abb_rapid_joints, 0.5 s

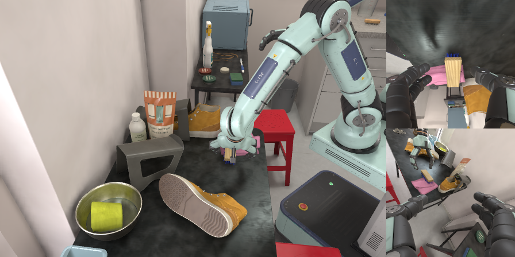R joints -41 21 -1 117 65 26 -53, 450 234 306, 18 84 -52, 88 10 46, 104, tips 0 -64 177, 15 62 178, -15 62 178. L joints 39 16 -40 110 16 73 106, 298 592 70, 37 -38 -84, 69 73 -3, 91, tips 0 57 176, 15 -57 178, -15 -57 178. Torso joints 373. Camera -258 1203 771, 64 -49 -59, -61 -79 0
T_ROB_R: MoveAbsJ [-40.8,21.2,-1.1,117.4,65.4,25.7,-53.2], vmax, fine, tool0;
T_ROB_R: g_MoveTo 104.1;
T_ROB_R: Set_thumb [0.0,-64.2,176.7];
T_ROB_R: Set_index [15.2,62.4,178.4];
T_ROB_R: Set_middle [-15.2,62.4,178.4];
T_ROB_L: MoveAbsJ [38.9,15.6,-39.6,110.3,16.4,73.4,106.3], vmax, fine, tool0;
T_ROB_L: g_MoveTo 91.1;
T_ROB_L: Set_thumb [0.0,56.8,176.4];
T_ROB_L: Set_index [15.2,-56.7,178.3];
T_ROB_L: Set_middle [-15.2,-57.0,178.3];
Set_torso [372.7];

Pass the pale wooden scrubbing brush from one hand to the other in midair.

T_ROB_R: g_MoveTo 104.5;
T_ROB_R: Set_thumb [0.0,-63.8,176.6];
T_ROB_R: Set_index [15.2,62.4,178.1];
T_ROB_R: Set_middle [-15.2,62.4,178.1];
T_ROB_L: MoveAbsJ [39.4,19.3,-37.8,112.8,23.7,67.7,102.3], vmax, fine, tool0;
T_ROB_L: g_MoveTo 52.8;
T_ROB_L: Set_thumb [0.0,37.3,176.4];
T_ROB_L: Set_index [15.2,-34.8,178.3];
T_ROB_L: Set_middle [-15.2,-35.1,178.3];
